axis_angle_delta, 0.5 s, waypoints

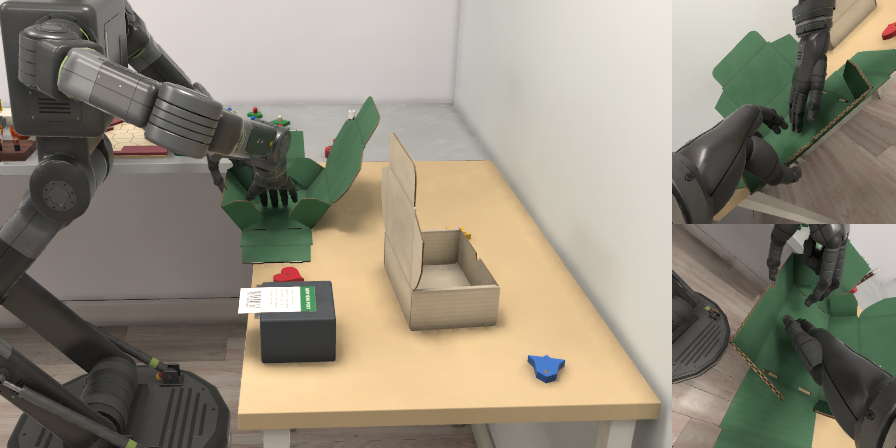R 371 -99 805, 0 -13 -99, 5 99 -13, 29, tips 56 104 75, 27 143 97, 4 153 103, -17 144 97, -40 123 85. L 312 27 852, 30 -7 -95, -93 21 -31, 64, tips 15 -7 124, 23 -87 126, 6 -87 125, -10 -40 66, -21 -39 60. Base. Camera 428 -1575 1455, 5 91 -40, 100 -5 1

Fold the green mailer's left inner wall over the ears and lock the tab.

right position: -0.1 -0.2 -0.5; rotation: -0.89 0.46 0.09 1.4; gripper: 2.6; thumb: 0.0 0.1 0.0; index: 0.0 0.1 -0.1; middle: 0.1 -0.6 0.5; ring: 0.0 0.1 0.0; little: 0.0 -0.1 0.1
left position: 3.9 1.2 1.2; rotation: 0.19 0.97 0.15 10.4; gripper: 7.4; thumb: -0.1 0.6 0.0; index: 0.0 -0.5 0.0; middle: 0.0 -0.5 0.0; ring: 0.0 0.0 -0.1; little: 0.0 0.0 0.0
base: 0.0 0.0 0.0
